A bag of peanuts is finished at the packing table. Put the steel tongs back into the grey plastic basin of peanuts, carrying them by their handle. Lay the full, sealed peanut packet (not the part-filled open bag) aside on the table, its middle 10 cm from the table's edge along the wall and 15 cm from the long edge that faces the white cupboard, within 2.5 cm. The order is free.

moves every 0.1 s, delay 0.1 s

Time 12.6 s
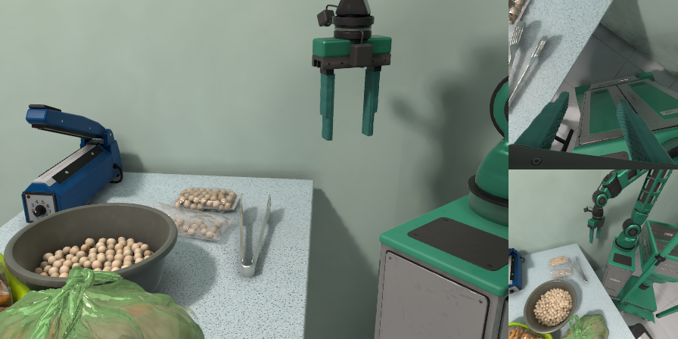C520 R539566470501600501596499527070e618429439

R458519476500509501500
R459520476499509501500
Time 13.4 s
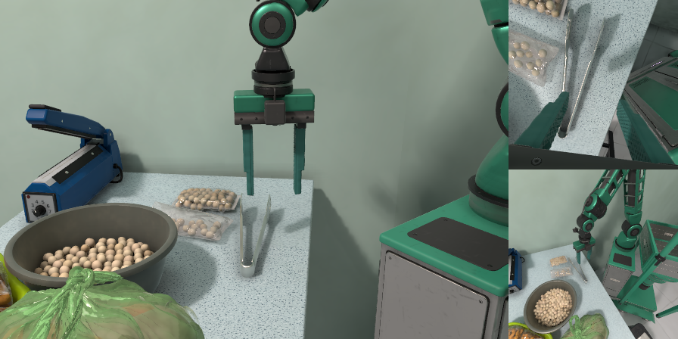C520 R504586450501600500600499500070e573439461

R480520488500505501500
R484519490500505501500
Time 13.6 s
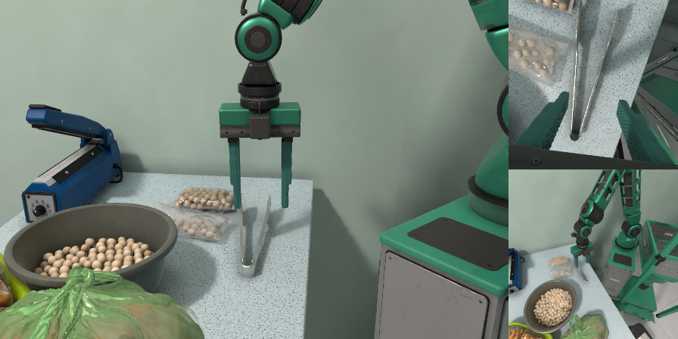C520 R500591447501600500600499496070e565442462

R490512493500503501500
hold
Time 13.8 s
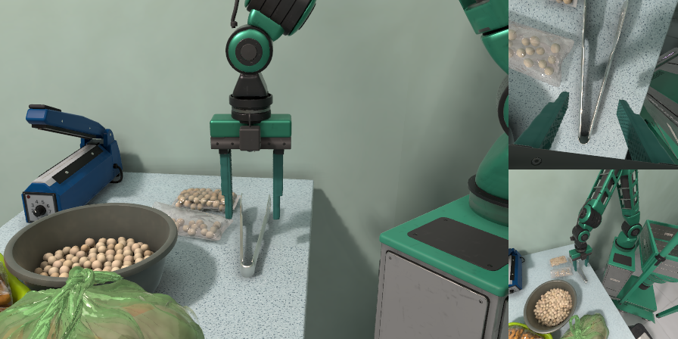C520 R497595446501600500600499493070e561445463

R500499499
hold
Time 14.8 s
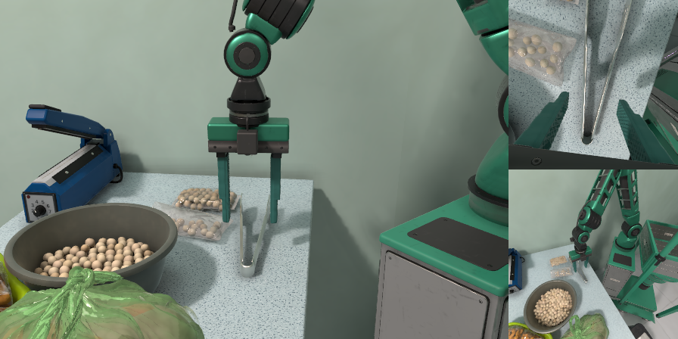C520 R497594446500600500600500493070e561444462

R501518509
R501522509
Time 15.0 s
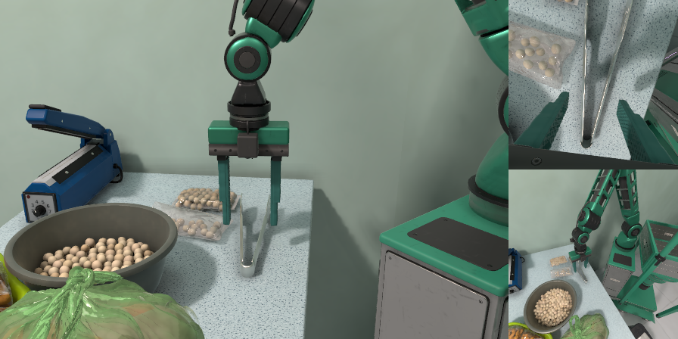C520 R497599448500600500600500493070e559446464

R502520505
R501518502
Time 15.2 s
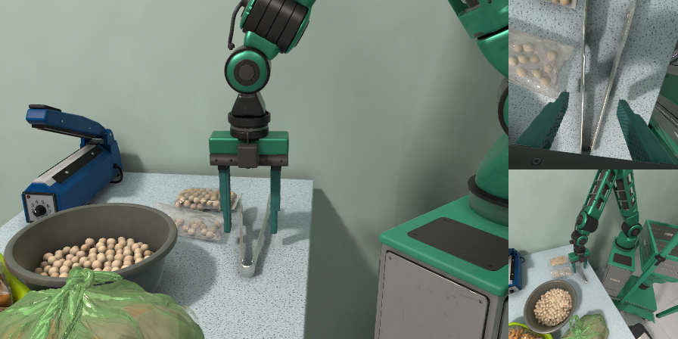C520 R497602449500600500600500493070e557448465

R500514501
R500508500
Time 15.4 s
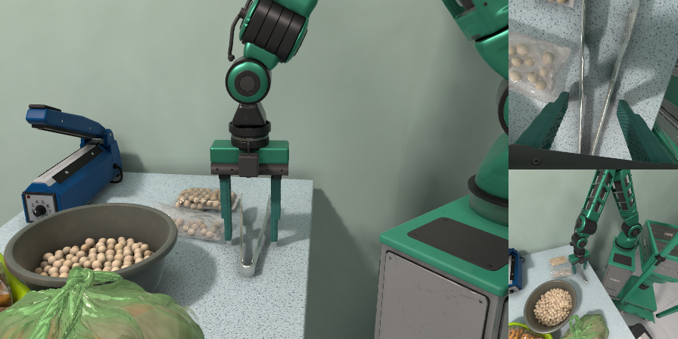C520 R497607449500600500600500493070e553451466

hold
R501499499
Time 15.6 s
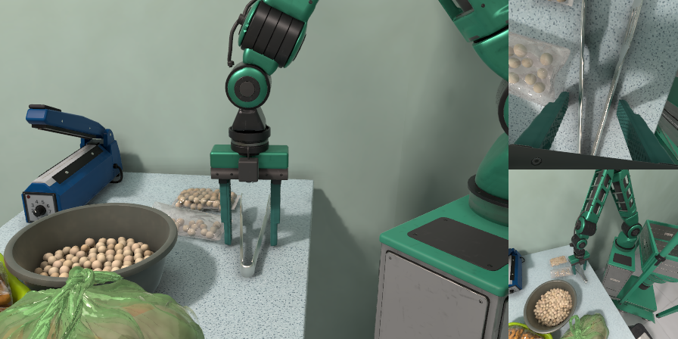C520 R497608450500600500600500493070e552451467

hold
R501499499500499500500
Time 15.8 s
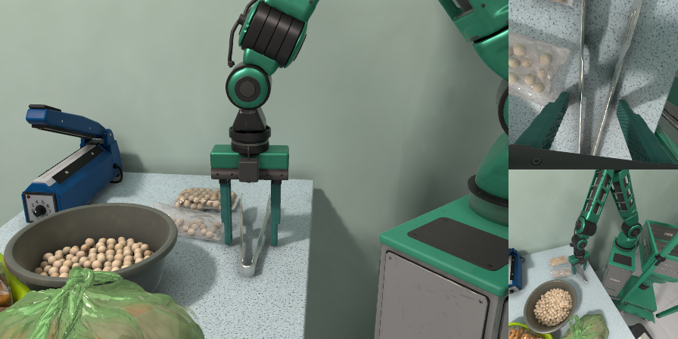C520 R497607450500600500600500493070e552451466

hold
hold
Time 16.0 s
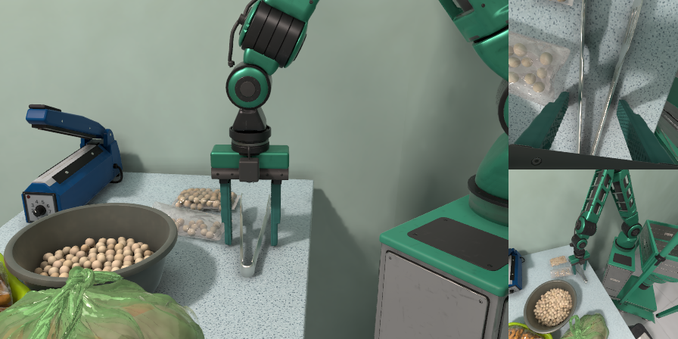C520 R497607450500600500600500494070e552451466

R500499499
hold
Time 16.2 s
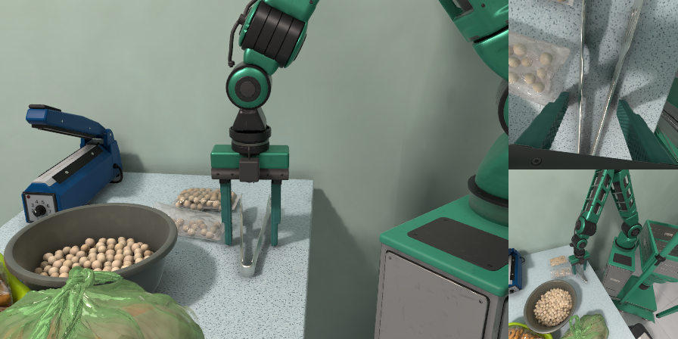C520 R497607450500600500600500494070e552451466

hold
R501499499500500500460
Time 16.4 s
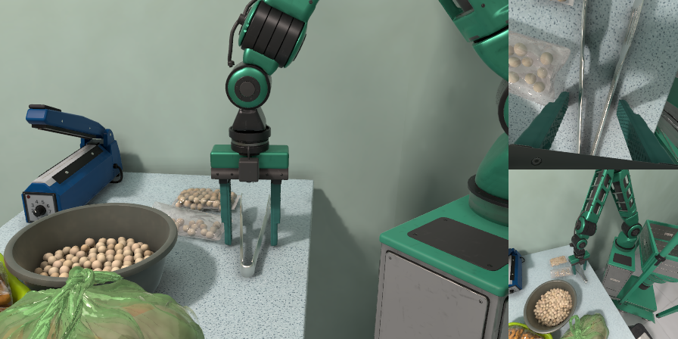C520 R497607450500600500600500494070e552451466

R501500499500500500460
R500500499500500500460
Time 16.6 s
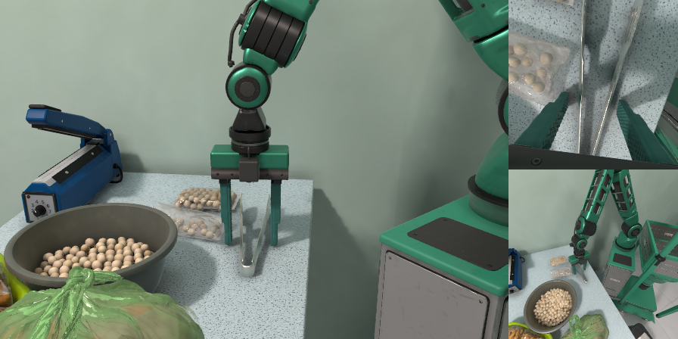C520 R497607449500600500600500494070e552451466

hold
hold
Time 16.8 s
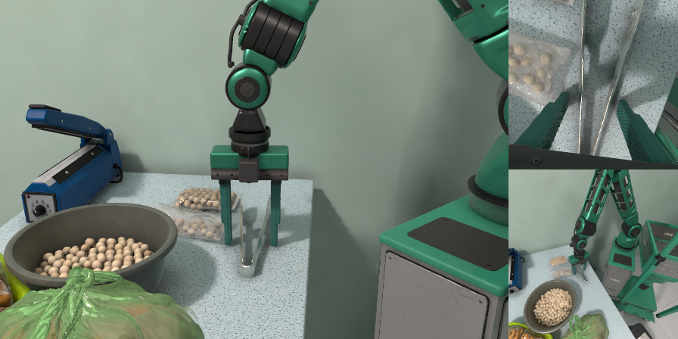C520 R497608449500600500600500494056e552451467

R501499499501500500460
R501499499500500500490
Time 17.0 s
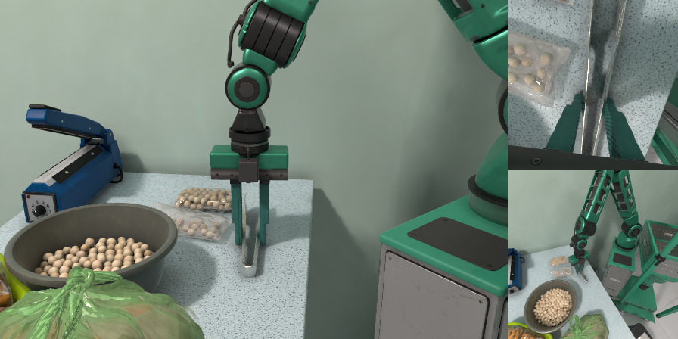C520 R497608449500600500600500494031e552451466

R501499499500500500490
R500499500500500500490
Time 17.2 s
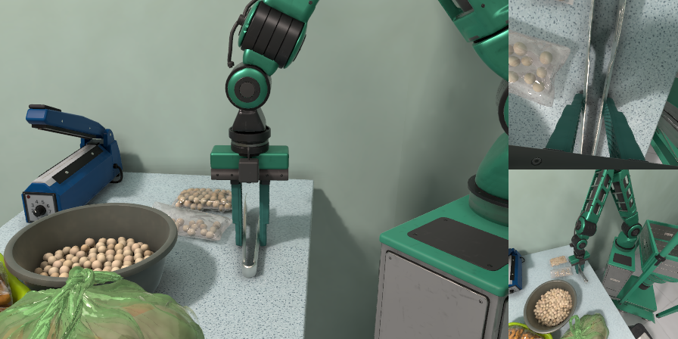C520 R497608450500600500600500494021e552451466

R500499499500500500490
R501499500500501500490
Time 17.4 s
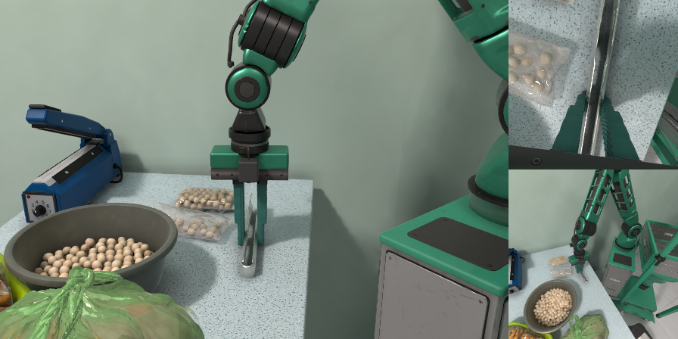C520 R497608450500600500600500494017e552451466

R501499499500500500492
R500499499500500500492
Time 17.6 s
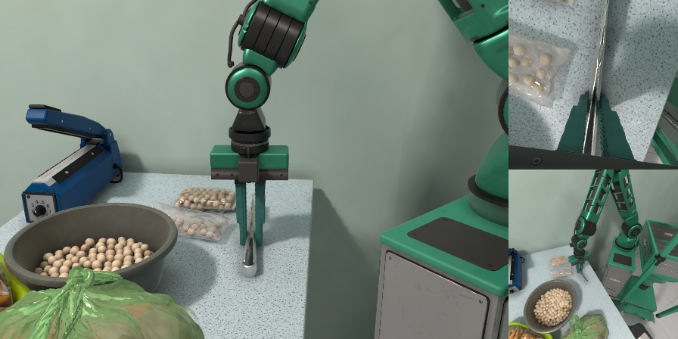C520 R497608450500600500600500494016e552451467

R500499499500500500492
hold
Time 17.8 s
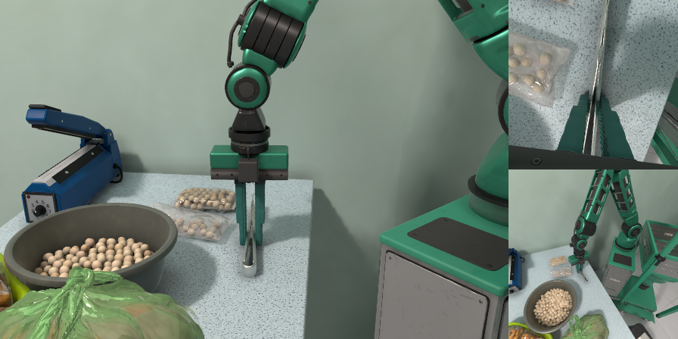C520 R497608450501600500600499494016e552451467

hold
R501494499
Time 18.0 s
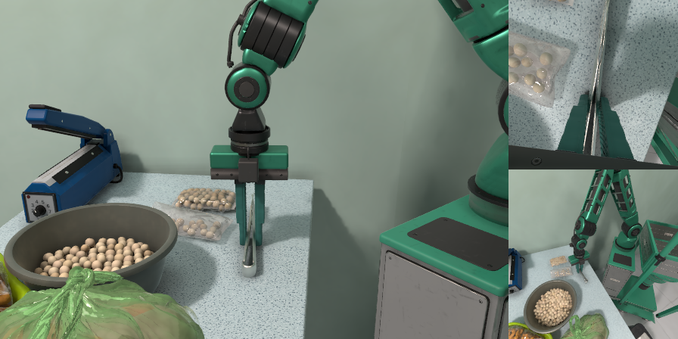C520 R497608450500600500600500494016e552451467

R501485499
R500474499
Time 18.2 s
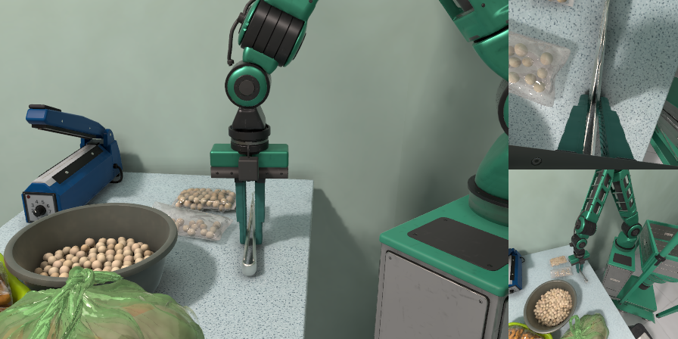C520 R497605450500600500600500494016e554450466

R500465499
R501460499
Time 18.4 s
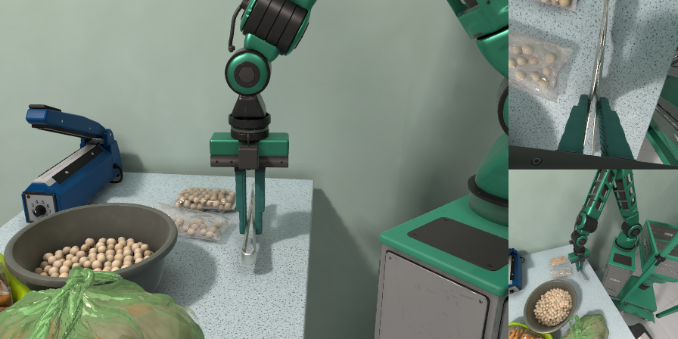C520 R497600450500600500600500494016e557448465

R501460499
R501463499
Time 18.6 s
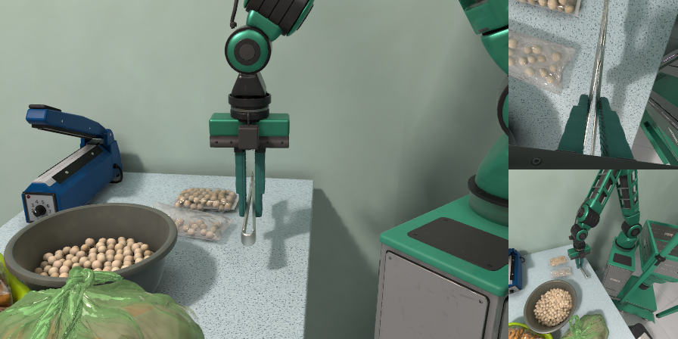C520 R497589450500600500600500494016e566442463

R500467499
R500476499
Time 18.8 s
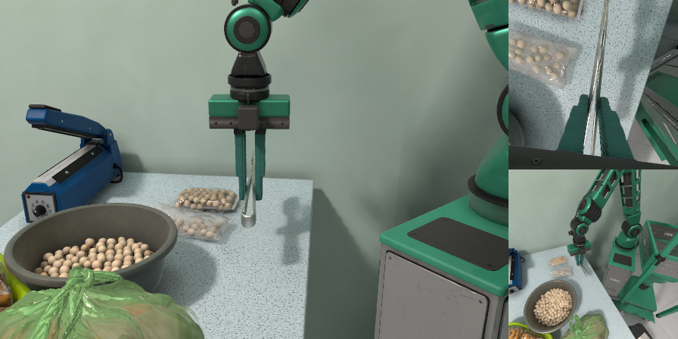C520 R497582449500600500600500494016e571439461

R501489499
hold
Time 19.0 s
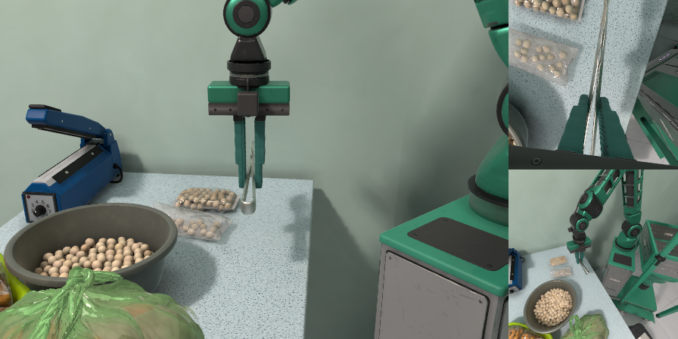C520 R497579450500600500600500494016e573438460

hold
hold
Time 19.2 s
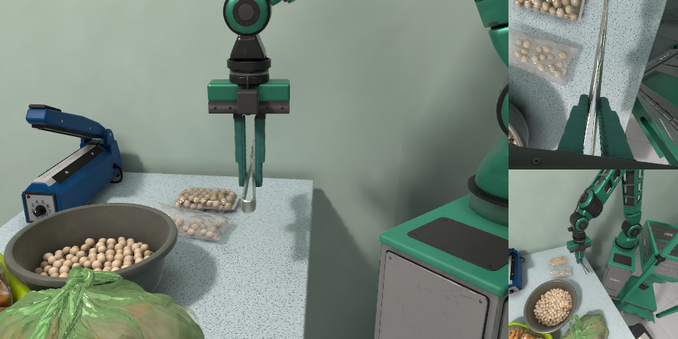C520 R497579449500600500600499494016e573438460

hold
R490496491499494500500
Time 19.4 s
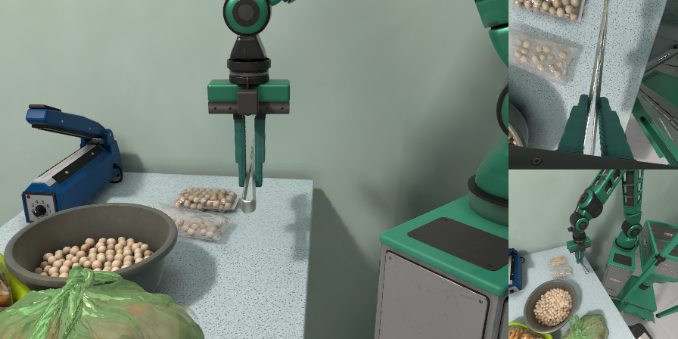C520 R497579449500600500600499494016e573438460

R480494483498487499500
R475493479498484498500
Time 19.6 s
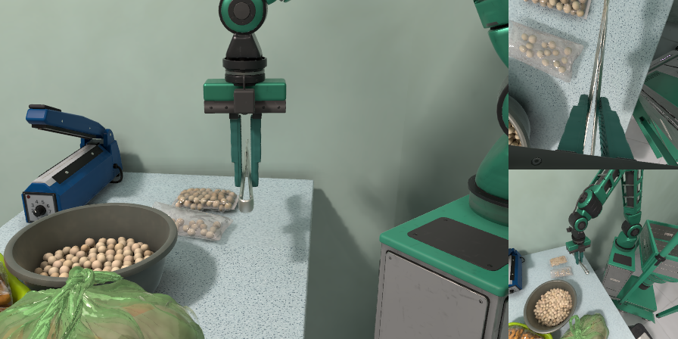C520 R494578447501600499600499500016e572439460

R474492478497483498500
R473492477497482498500
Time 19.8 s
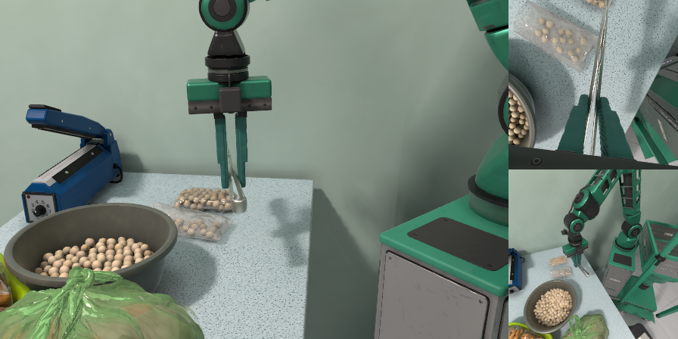C520 R487577441503600496599497516016e565442460

R473494477497482499500
R473494477496482499500
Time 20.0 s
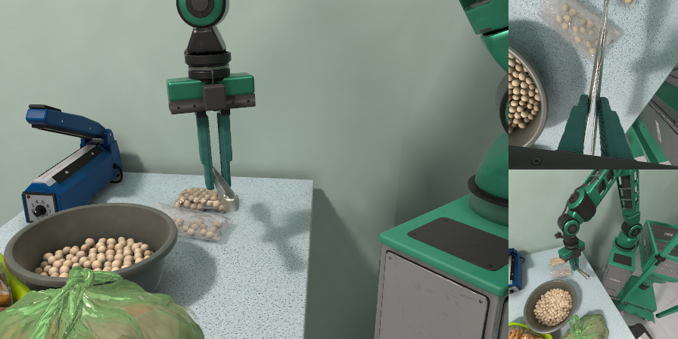C520 R481575436505600495595496530016e560445459

R473494477496482498500
R473495477497482498500
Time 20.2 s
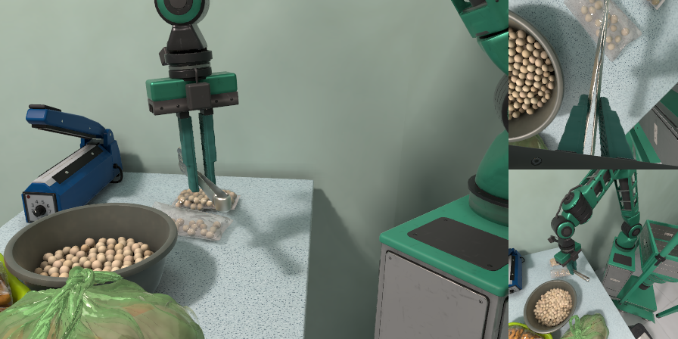C520 R475574432508599492590496543016e554448457

R472496477497482498500
R472497477497482499500
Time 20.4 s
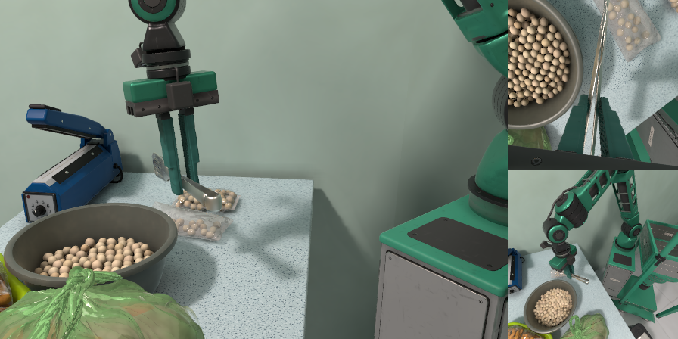C520 R471574428510599492585496552016e551450456

R473499477497483499500
R473499476497482498500
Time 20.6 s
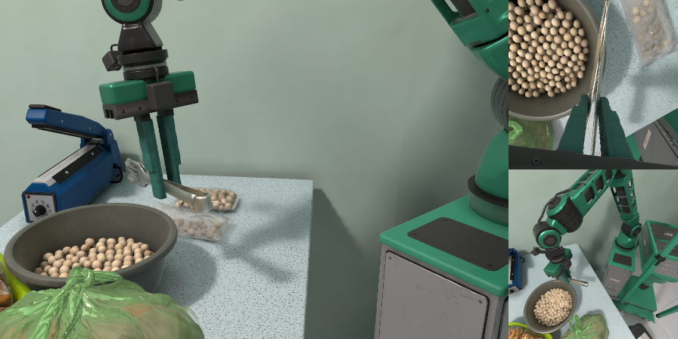C520 R465573423512599491578496563016e546454453

R473500478497482498500
R474504478497483499500
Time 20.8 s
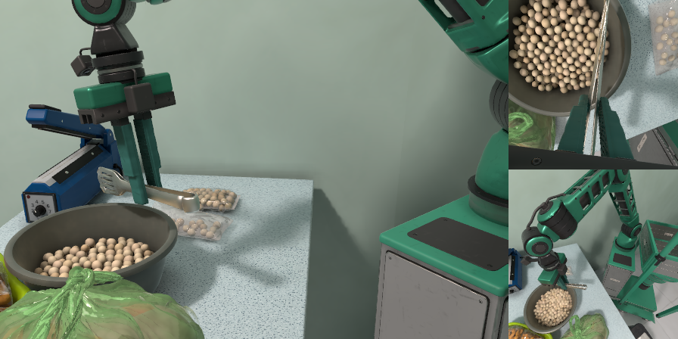C520 R457573417517598490566496575016e537461446

R476510480496483499500
R484519486497483498500
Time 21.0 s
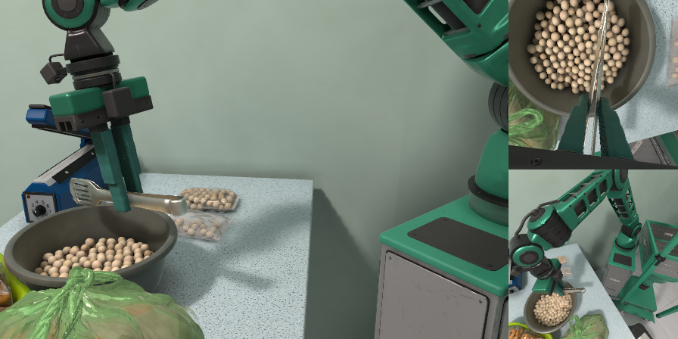C520 R452575413519598490555498584016e531467442

R493525493497485499500
R498525497498490500500
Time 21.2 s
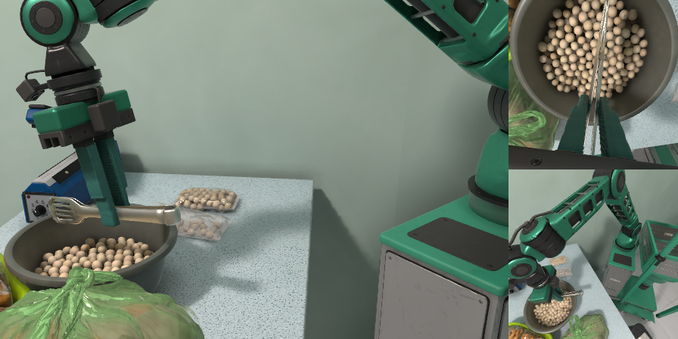C520 R450579411521597491547498588016e529470440

R500523500499495500500
R501518499
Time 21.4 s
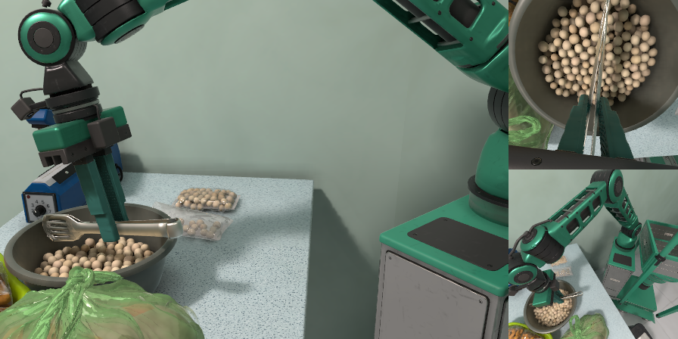C520 R449585411522597491541500591016e526473439

R501514499500499500500
R501506499
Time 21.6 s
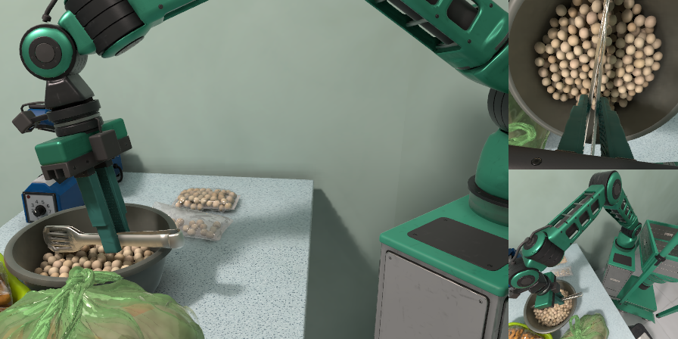C520 R450589411522597491540500592016e524476439

R501501499
hold
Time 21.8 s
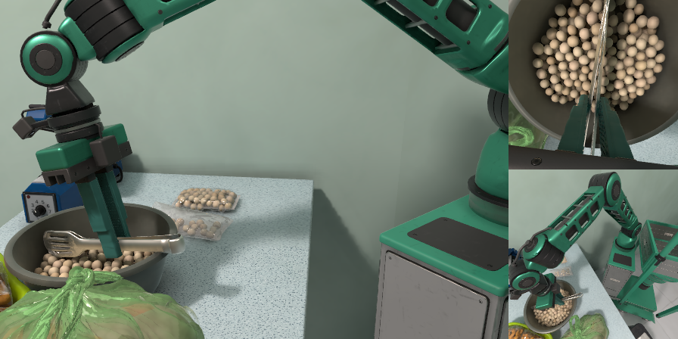C520 R450590411522597491540500592016e524476439

hold
hold
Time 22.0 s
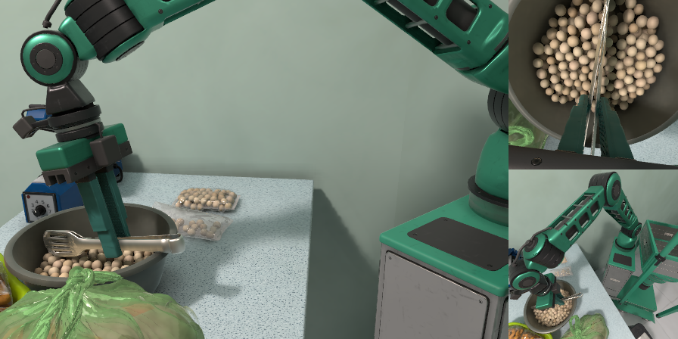C520 R450590411522597491540500592016e524476439

hold
hold
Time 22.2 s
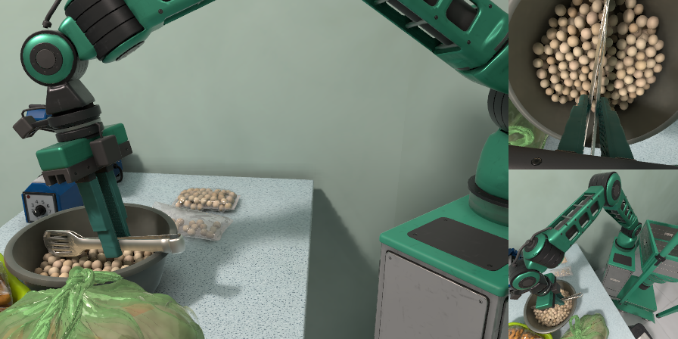C520 R450590411522597491540500592016e524476439

hold
R501499499500500500540
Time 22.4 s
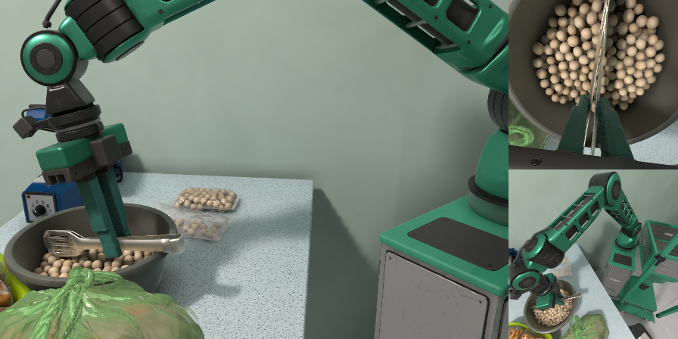C520 R450590411522597491540500592016e524476439

R501499499500500500540
R500499499500500500540
